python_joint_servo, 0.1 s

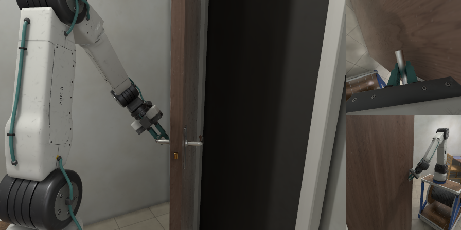R joints -3 8 125 -53 52 25, 712 -148 1003, 15 -62 -77, 18 -75 64, 16. Camera -164 -449 1337, 93 28 -25, 29 -96 1
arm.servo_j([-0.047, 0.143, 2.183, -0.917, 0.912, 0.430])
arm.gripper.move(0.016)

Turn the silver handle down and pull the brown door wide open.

arm.servo_j([-0.167, 0.121, 2.202, -0.882, 0.982, 0.593])
arm.gripper.move(0.008)
